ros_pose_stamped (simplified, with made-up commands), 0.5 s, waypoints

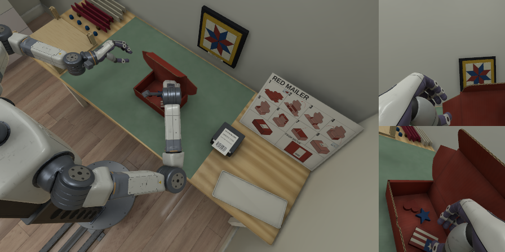R 584 -128 902, -1 8 -100, 79 61 4, 32, tips 15 23 124, 21 70 125, 4 70 125, -13 71 122, -27 72 110. L 579 90 1033, 57 -54 -62, -81 -23 -54, 24, tips 15 -27 124, 21 -66 126, 4 -66 125, -12 -67 122, -27 -69 109. Base. Camera 178 -510 1837, 34 20 -92, 60 -80 5
right_pose: {position: {x: 0.5844, y: -0.1283, z: 0.9015}, orientation: {x: -0.441, y: -0.897, z: -0.035, w: 0.023}}
right_gripper: {position: 0.0319}
right_thumb: {thumb_x: 0.0151, thumb_y: 0.0232, thumb_z: 0.1241}
right_index: {index_x: 0.0210, index_y: 0.0702, index_z: 0.1253}
right_middle: {middle_x: 0.0040, middle_y: 0.0699, middle_z: 0.1252}
right_ring: {ring_x: -0.0126, ring_y: 0.0706, ring_z: 0.1219}
right_little: {little_x: -0.0274, little_y: 0.0720, little_z: 0.1097}
left_pose: {position: {x: 0.5790, y: 0.0898, z: 1.0332}, orientation: {x: -0.651, y: 0.620, z: -0.438, w: 0.000}}
left_gripper: {position: 0.0238}
left_thumb: {thumb_x: 0.0145, thumb_y: -0.0273, thumb_z: 0.1242}
left_index: {index_x: 0.0208, index_y: -0.0661, index_z: 0.1256}
left_middle: {middle_x: 0.0040, middle_y: -0.0662, middle_z: 0.1250}
left_ring: {ring_x: -0.0124, ring_y: -0.0668, ring_z: 0.1218}
left_little: {little_x: -0.0274, little_y: -0.0686, little_z: 0.1090}
base: {forward: 0.0000, left: 0.0000, turn_left: 0.000}

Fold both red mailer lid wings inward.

right_pose: {position: {x: 0.5865, y: -0.2180, z: 0.9632}, orientation: {x: -0.581, y: -0.789, z: -0.162, w: 0.116}}
right_gripper: {position: 0.0118}
right_thumb: {thumb_x: 0.0156, thumb_y: 0.0333, thumb_z: 0.1226}
right_index: {index_x: 0.0210, index_y: 0.0634, index_z: 0.1243}
right_middle: {middle_x: 0.0040, middle_y: 0.0656, middle_z: 0.1247}
right_ring: {ring_x: -0.0126, ring_y: 0.0667, ring_z: 0.1219}
right_little: {little_x: -0.0273, little_y: 0.0686, little_z: 0.1094}
left_pose: {position: {x: 0.6504, y: 0.1243, z: 1.0287}, orientation: {x: -0.711, y: 0.566, z: -0.339, w: -0.244}}
left_gripper: {position: 0.0243}
left_thumb: {thumb_x: 0.0146, thumb_y: -0.0268, thumb_z: 0.1243}
left_index: {index_x: 0.0207, index_y: -0.0662, index_z: 0.1254}
left_middle: {middle_x: 0.0041, middle_y: -0.0669, middle_z: 0.1253}
left_ring: {ring_x: -0.0123, ring_y: -0.0673, ring_z: 0.1217}
left_little: {little_x: -0.0273, little_y: -0.0686, little_z: 0.1090}
base: {forward: -0.0002, left: 0.0000, turn_left: 0.000}
